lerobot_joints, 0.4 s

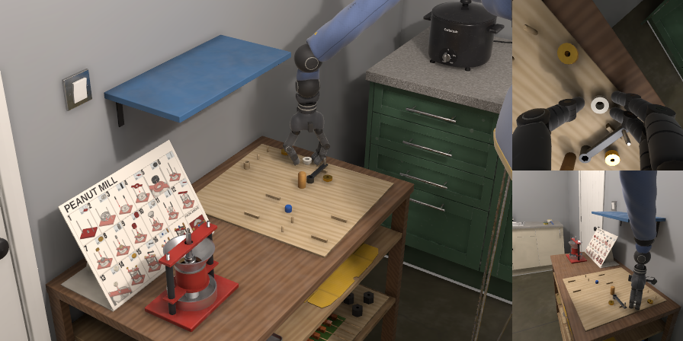R joints 80 73 -123 82 -48 2 -92, 574 -766 830, 0 0 -100, -98 -22 0, 44, tips 0 -34 176, 15 32 178, -15 32 178. Torso joints 925. Base. Camera 714 1522 2129, 1 -86 -51, -100 0 -1
{"j1.pos": 80.2, "j2.pos": 73.5, "j3.pos": -123.0, "j4.pos": 82.2, "j5.pos": -47.7, "j6.pos": 1.9, "j7.pos": -92.2, "grip.pos": 29, "thumb_x.pos": 0.0, "thumb_y.pos": -33.7, "thumb_z.pos": 176.3, "index_x.pos": 15.2, "index_y.pos": 32.3, "index_z.pos": 177.8, "middle_x.pos": -15.2, "middle_y.pos": 32.4, "middle_z.pos": 177.9, "t1.pos": 925.2, "forward.pos": 0.0, "left.pos": 0.0, "turn_left.pos": 0.0}

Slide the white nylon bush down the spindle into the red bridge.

{"j1.pos": 80.3, "j2.pos": 73.6, "j3.pos": -122.9, "j4.pos": 82.5, "j5.pos": -47.9, "j6.pos": 1.6, "j7.pos": -92.2, "grip.pos": 24, "thumb_x.pos": 0.0, "thumb_y.pos": -29.8, "thumb_z.pos": 176.4, "index_x.pos": 15.2, "index_y.pos": 28.3, "index_z.pos": 177.8, "middle_x.pos": -15.2, "middle_y.pos": 28.2, "middle_z.pos": 177.8, "t1.pos": 924.8, "forward.pos": 0.0, "left.pos": 0.0, "turn_left.pos": 0.0}
